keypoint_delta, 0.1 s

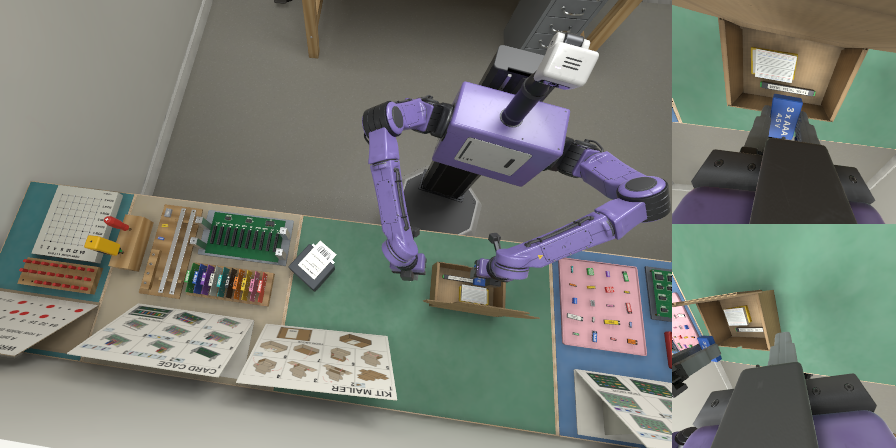R 226 1073 159, 35 91 -20, -92 38 12, 0. L 436 1085 159, 1 100 0, -98 1 18, 36. Base. Camera 1243, -2 96 29, 100 2 0

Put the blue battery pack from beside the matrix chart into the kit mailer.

R483498447526483488528487485 L450536492502500497493501499 B500500500
